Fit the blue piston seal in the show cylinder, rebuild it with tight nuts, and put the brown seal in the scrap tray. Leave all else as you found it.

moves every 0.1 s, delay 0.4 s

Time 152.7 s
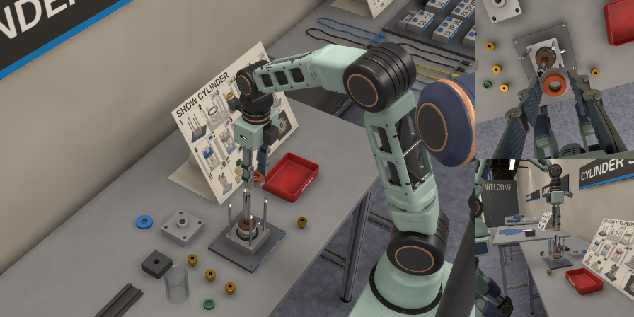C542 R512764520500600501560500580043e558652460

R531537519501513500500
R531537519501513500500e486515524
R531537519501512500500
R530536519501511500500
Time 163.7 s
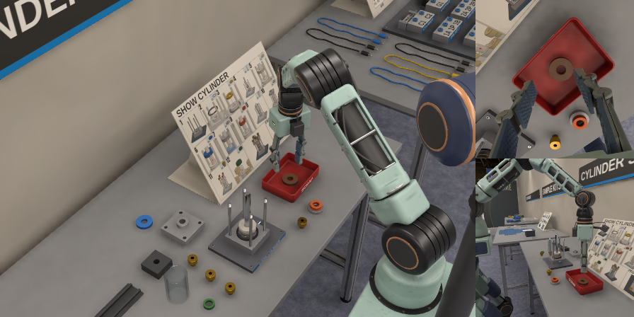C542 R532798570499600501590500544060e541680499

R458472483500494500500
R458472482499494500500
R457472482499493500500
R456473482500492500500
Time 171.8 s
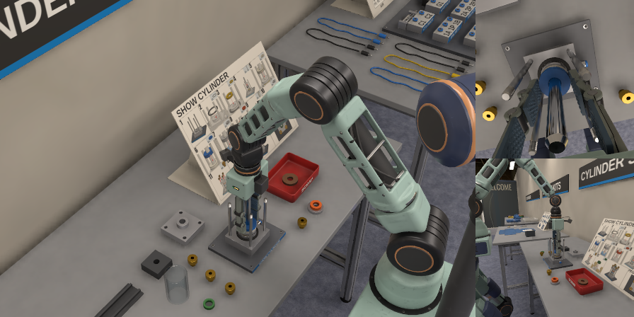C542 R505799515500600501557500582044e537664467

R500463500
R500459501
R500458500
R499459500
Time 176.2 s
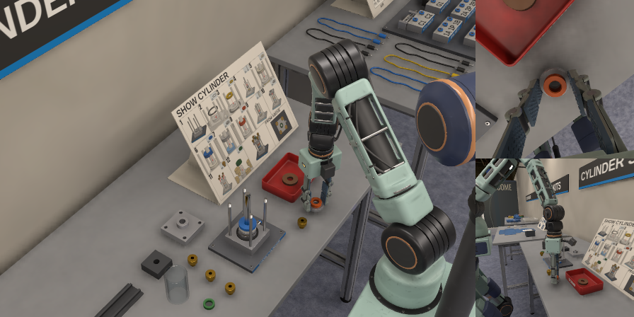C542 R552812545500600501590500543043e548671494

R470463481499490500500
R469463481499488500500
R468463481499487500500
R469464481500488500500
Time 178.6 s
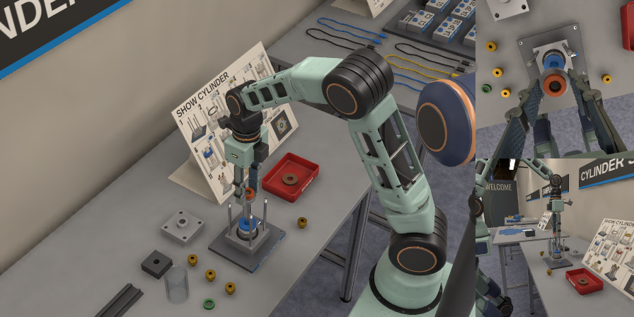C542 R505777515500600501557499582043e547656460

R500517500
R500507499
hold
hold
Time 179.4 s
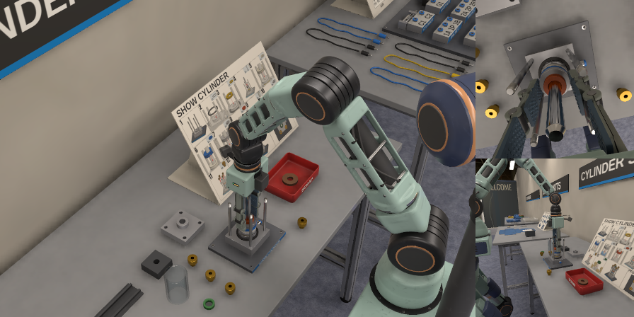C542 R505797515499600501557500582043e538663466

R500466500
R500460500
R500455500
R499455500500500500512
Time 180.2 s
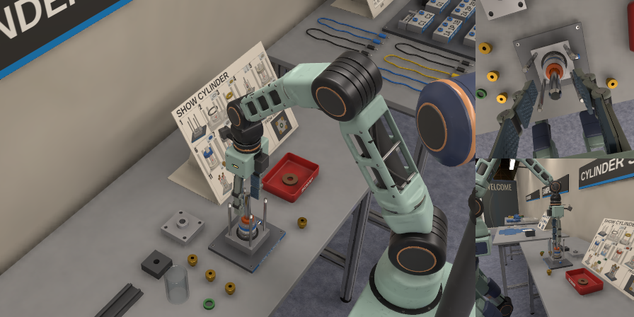C542 R505777515500600501557500582058e550655459

R465511465
R463519464
R464524465
R465527465
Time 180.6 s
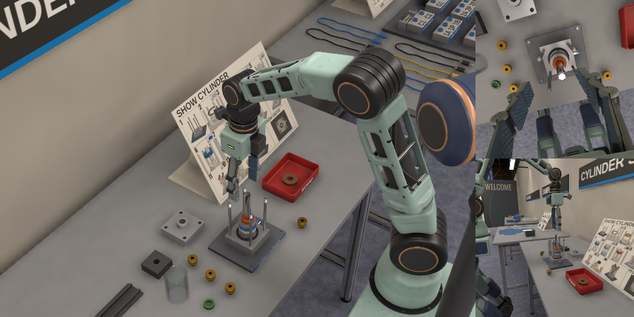C542 R501765512499600501557500582070e553653456

R466528466
R467528466e473517487
R466529466
R467528467
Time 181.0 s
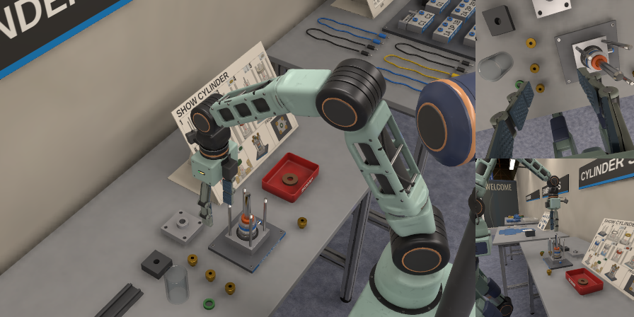C542 R486772496501600501557499582070e545656452

R474522474
R482515483
R491507491
hold
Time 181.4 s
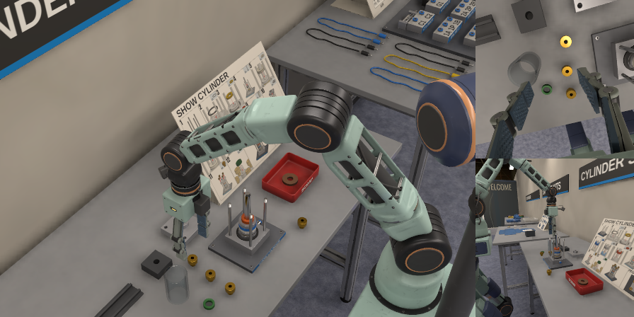C542 R469786480501600500557499582070e529667446

hold
hold
R500509500
R500518500
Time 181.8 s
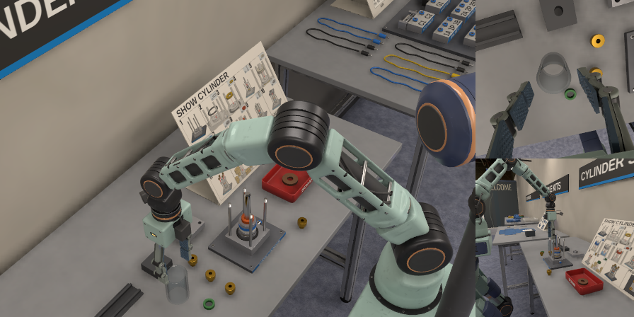C542 R462792473501600501557499582070e525670444

R500520501
R500516501500501500477
R500508500
R500503499
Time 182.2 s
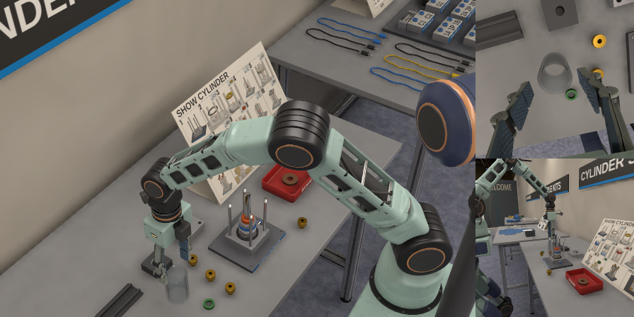C542 R463794473500600500557500582070e524671444

R500500500500499500500
R500500500
hold
hold
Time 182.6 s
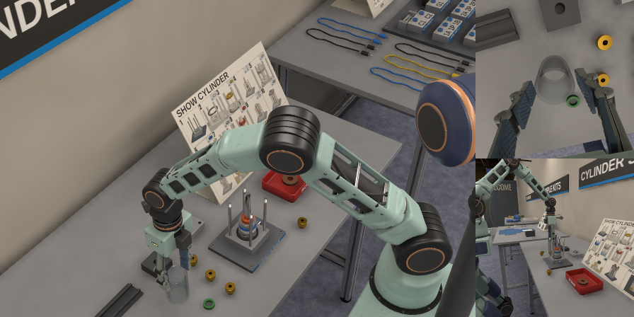C542 R462800474500600500558500582055e522673445

R500491500500500500490
R501481501
R506472506
R512469513
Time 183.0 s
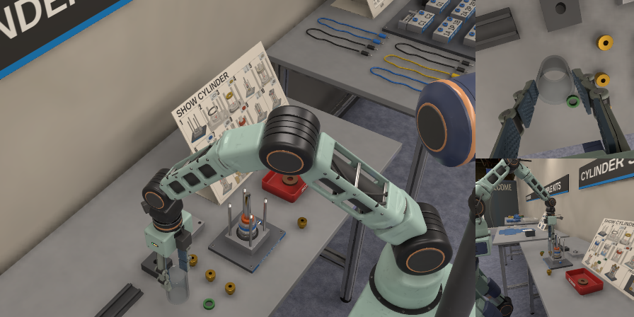C542 R462800473500600500557500582055e522673445

R520466520
R525465525
R528465528
R529465529
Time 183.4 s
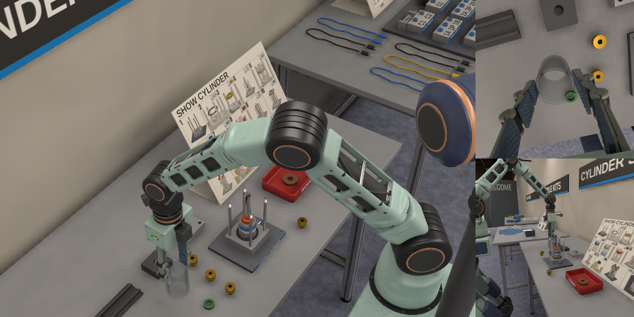C542 R463793474500600500557500582055e526670445

R529465529
R528466528
R529466529
R529466528
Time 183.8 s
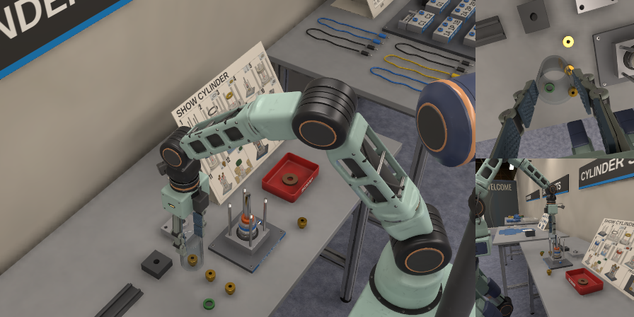C542 R474778484500600500557500582054e537661448

R529467529
R529469529
R530476530
R529486528
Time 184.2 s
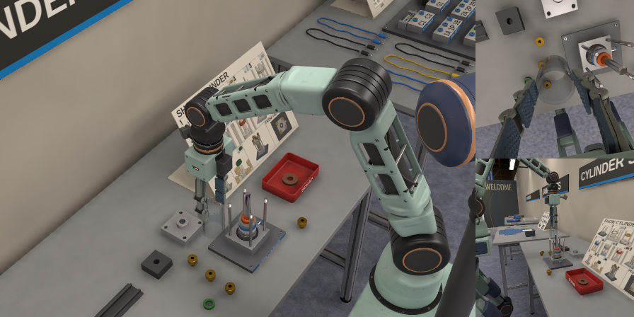C542 R488761498500600500557500582054e553653452

R520502520e501500502
R510513510
R502512503
hold
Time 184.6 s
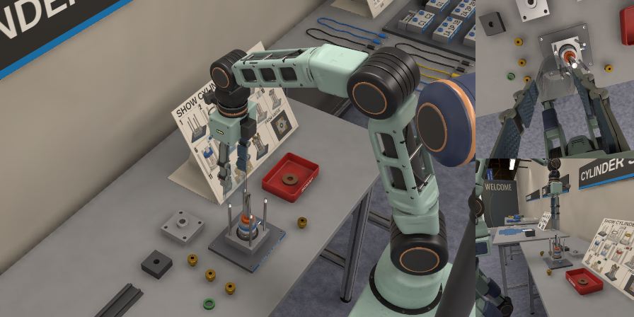C542 R501749511500600500557500582054e561650455

hold
hold
R500510500
R500522500
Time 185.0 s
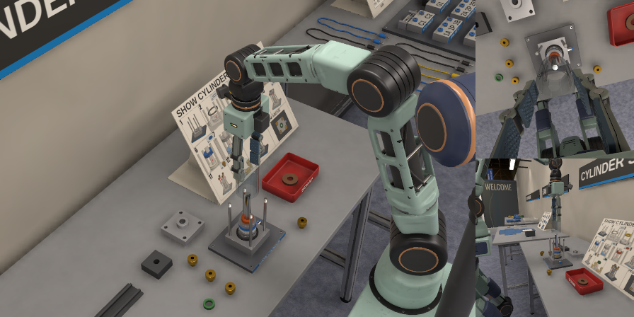C542 R505753515500600500557500582054e559651455

R500532500
R500538499
R500539500
R500536500
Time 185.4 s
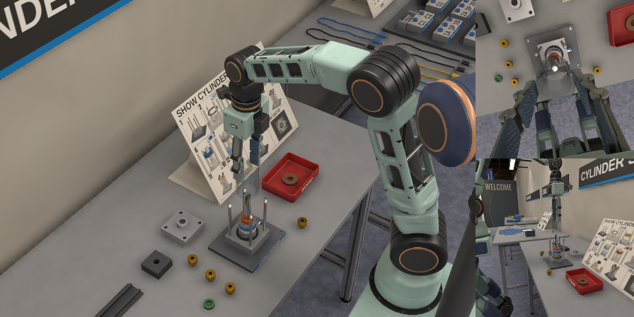C542 R505756515500600500557500582054e557652456

R500528500
R500522500
R500518500
R500518500
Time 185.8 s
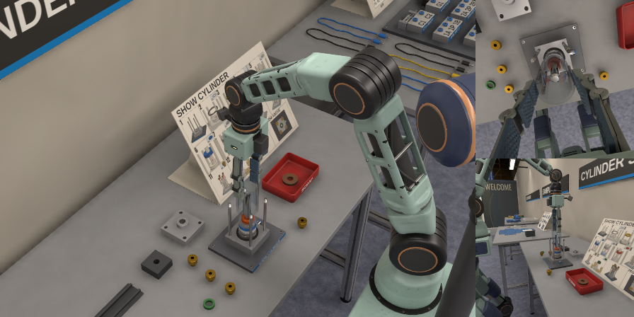C542 R505772515501600500557499582054e549655459

R501519500
R500518500
R500515499
R500512500
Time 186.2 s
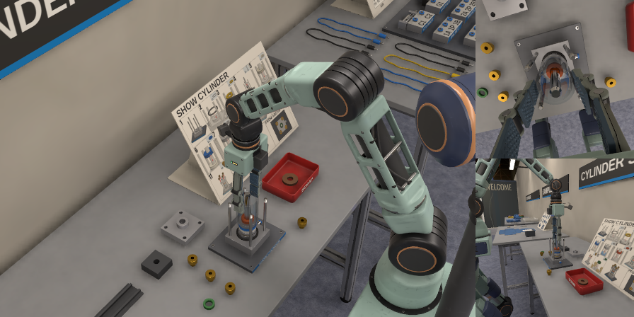C542 R505781515500600501557499582054e546657460

R500506500
hold
hold
R500503500499500500515
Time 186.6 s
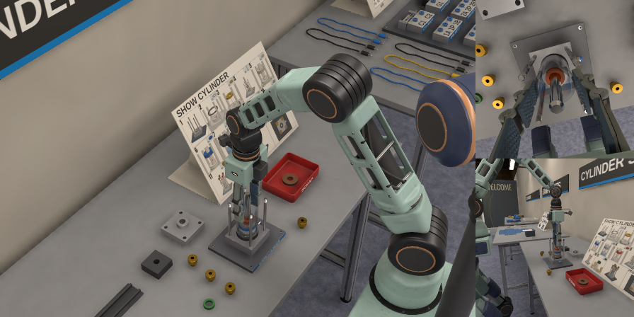C542 R505789515500600501557499582054e541660463

R500501500
R500493500e502498495
R500481500
R500470500
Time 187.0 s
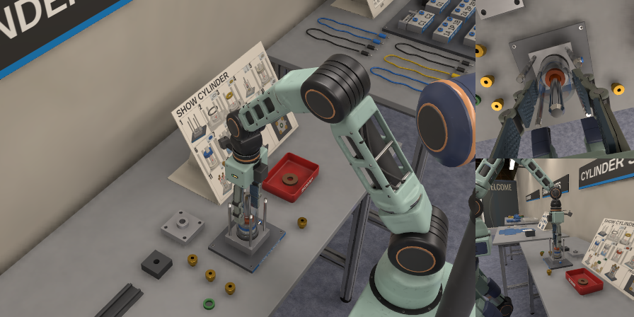C542 R505790515500600501557499582055e541660463

R500463501501500500530
R500461500
R498462500
R489471502
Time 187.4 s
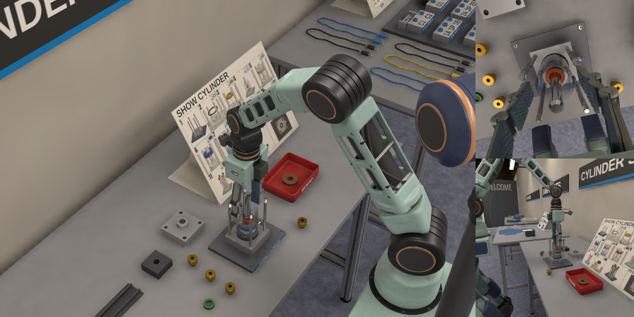C542 R505785515500600500557500582070e545658461

R479482505
R466494508
R456504510
R453515511
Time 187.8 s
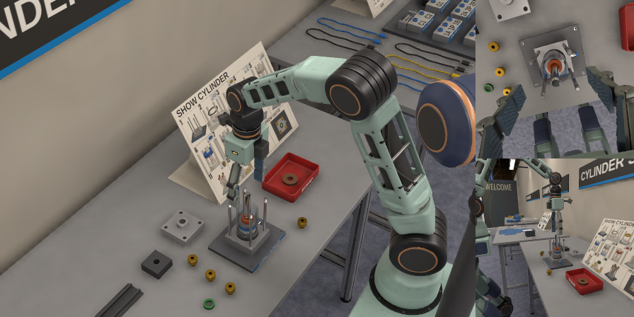C542 R505770515499600501557500582100e552654457

R457523511
R463532508500500501500
R469540507e468529511
R474545506e471529510
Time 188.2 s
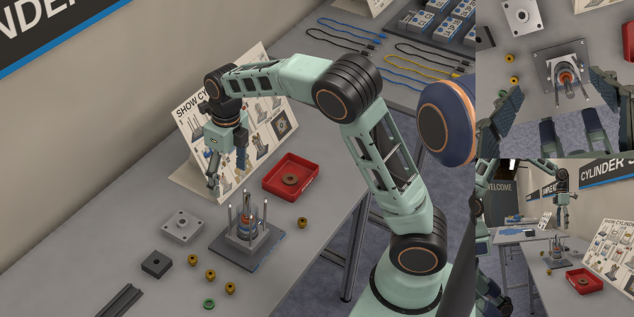C542 R488767519500600500557499582100e539662461

R477547506e474530511
R479546505e477531511
R481544505e480530511
R485535504e485524508
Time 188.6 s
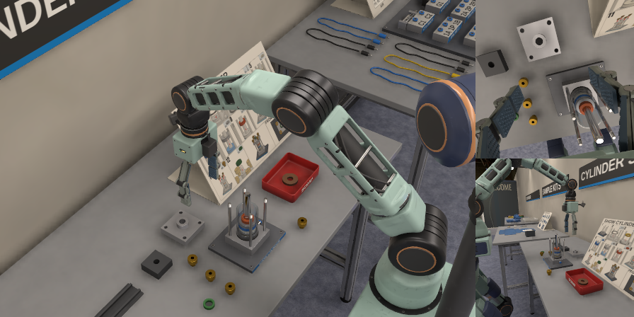C542 R474779522501600500557500582100e527671465

R490525503
R494513501
hold
R500500500
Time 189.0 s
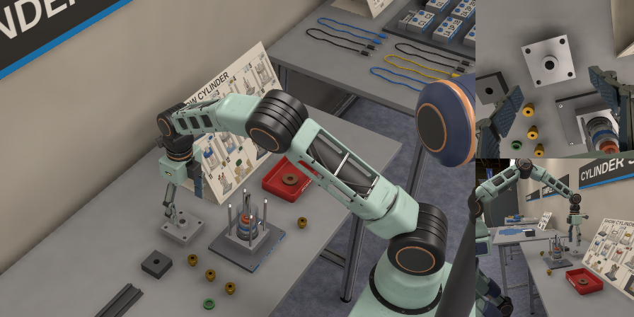C542 R465798525501600500557500582100e517685470

hold
R500501500
R500506500
R500513500
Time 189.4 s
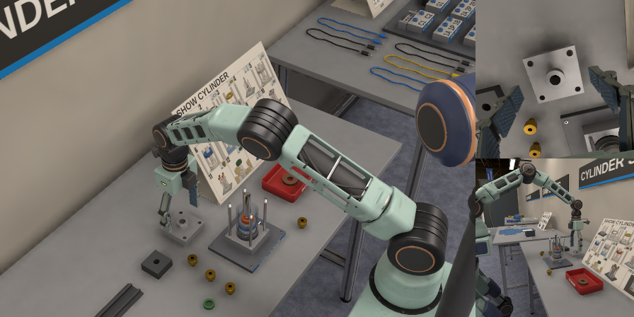C542 R462805526500600500557500582100e514690472

R500518500
R501520500
R501516500
R500511500500500500475
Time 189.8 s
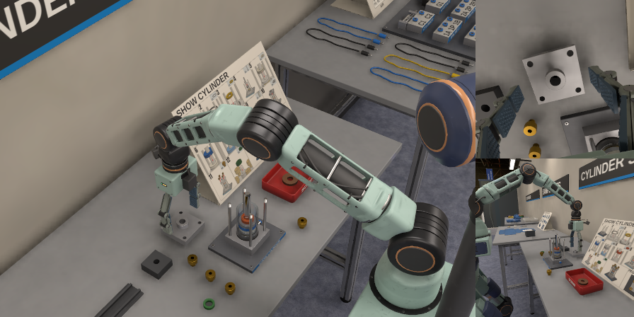C542 R462808525500600500557500582100e513692472

R500505500
R500502500
hold
hold
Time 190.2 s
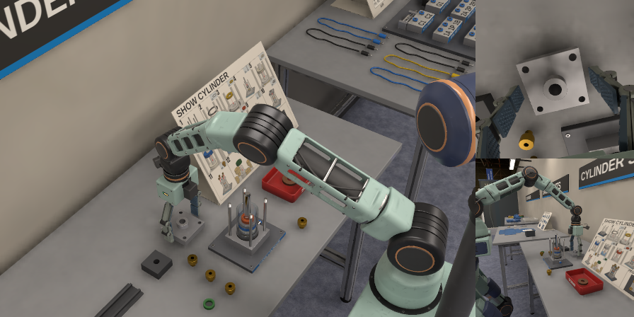C542 R462815526500600500557500582097e512695474

R500490500
R501479500
R505467499
R510460498
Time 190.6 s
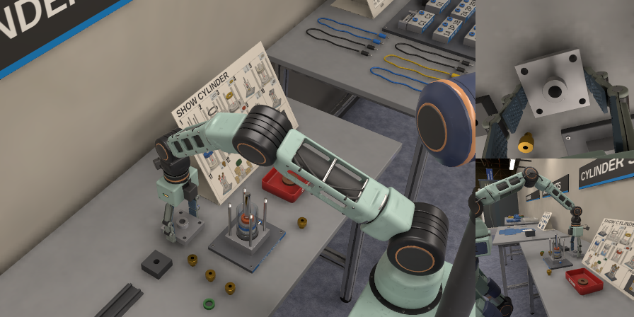C542 R462815526500600500557500582083e511696474

R515453497
R520450496
R523449495
R524449494e525468485
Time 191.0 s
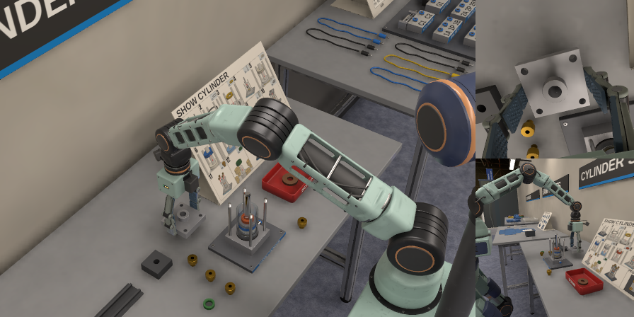C542 R464803525500600501557500582083e516687471

R527449494e528469484
R530453492
R538463491
R545473490
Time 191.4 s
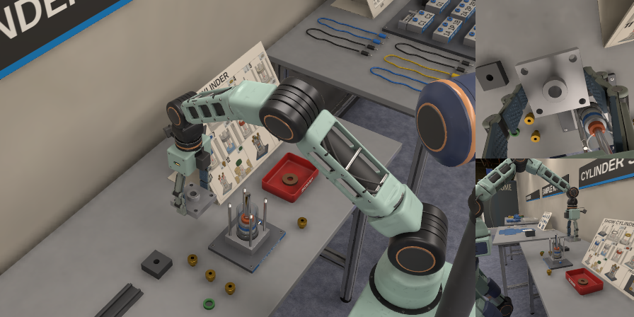C542 R474781523499600501557500582083e527672466

R548484489
R545494490
R533506492
R518513496
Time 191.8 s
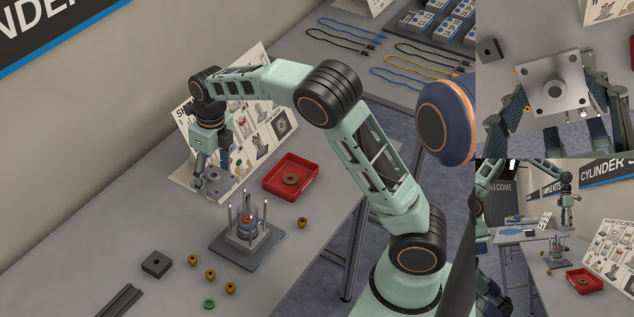C542 R487767519499600501557500582083e538662461

R507510499
hold
hold
hold
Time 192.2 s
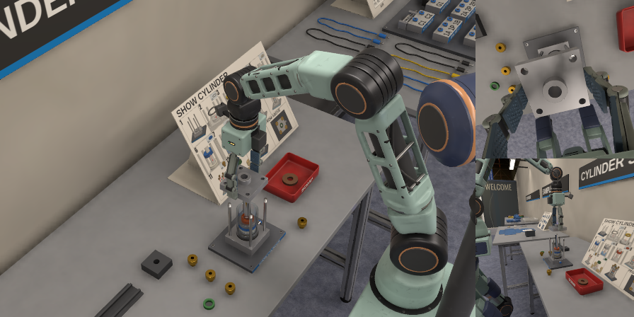C542 R504766515499600500557500582083e553653457

R500505500
R500511499
R500513499
R500513500
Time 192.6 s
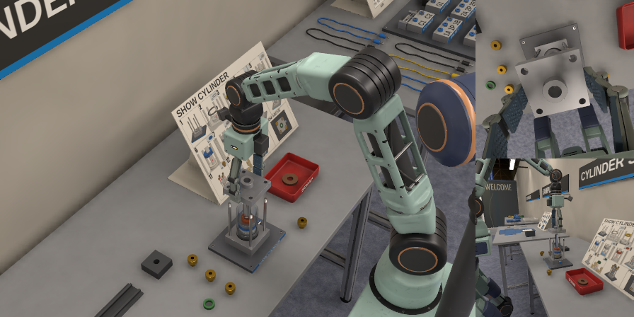C542 R505768515500600500557500582083e552654457

R500513500
R500513500
R500513500
R500513500
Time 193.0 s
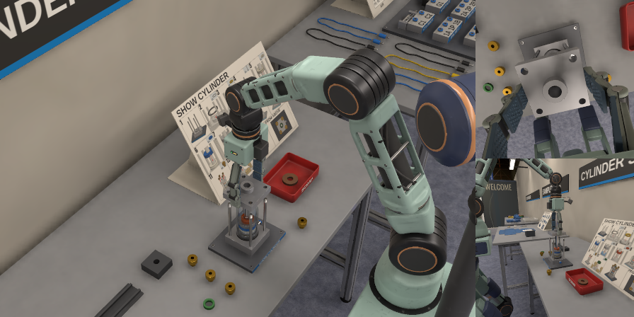C542 R505774515500600500557500582083e549655459

R500513499
R500513500
R500514499
R500516500
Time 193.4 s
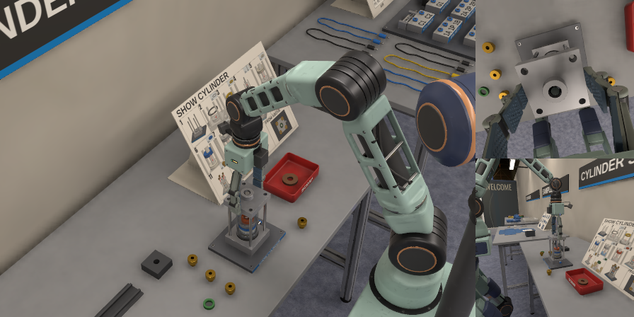C542 R505780515500600500557500582083e546657460

R500506500
hold
hold
R500502499500499500517
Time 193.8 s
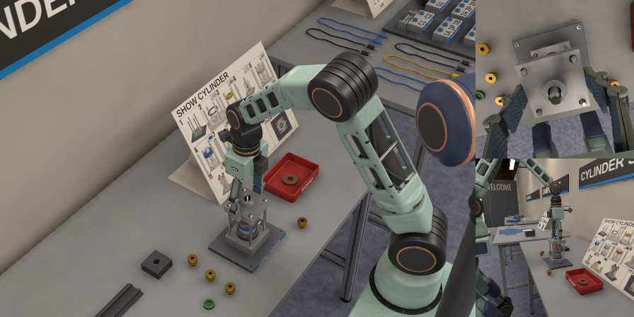C542 R505785515500600500557500582083e544658461

R500500499
R500491500
R500479500
R500468500e513491488
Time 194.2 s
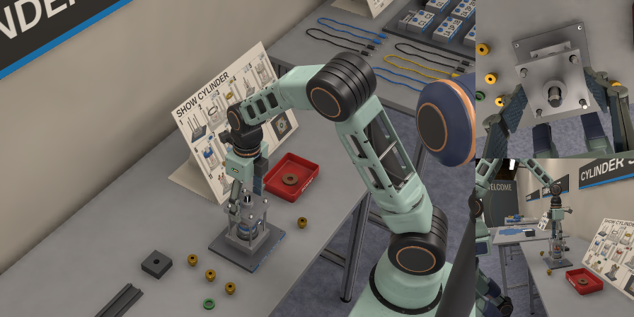C542 R505786515500600500557500582083e544659462

R499462500500500499460e516490487
R497464496500500499460
R493470491500501500460
R483484479500500500460
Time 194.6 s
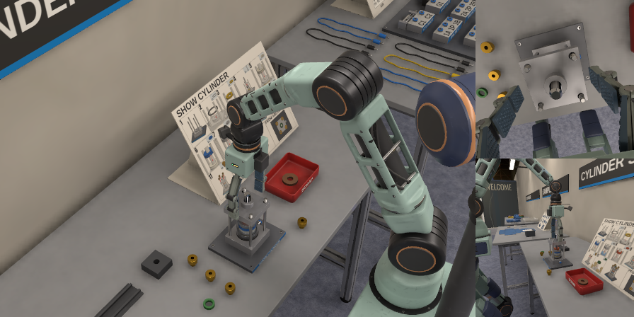C542 R505780515499600500556500583100e546657461

R475497468500500499460
R470508461500500499469
R470517459
R472526463
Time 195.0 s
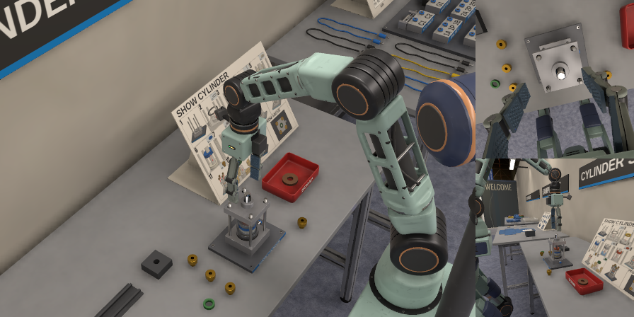C542 R501765510499600500556500583068e553653455

R476534468
R483543478
R490550486
R495553493
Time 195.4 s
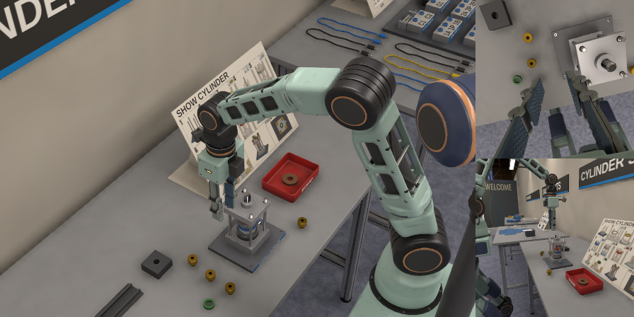C542 R490770495501600501556499583037e550654451

R496551495e471521503
R497540496
R499529497
R500515499
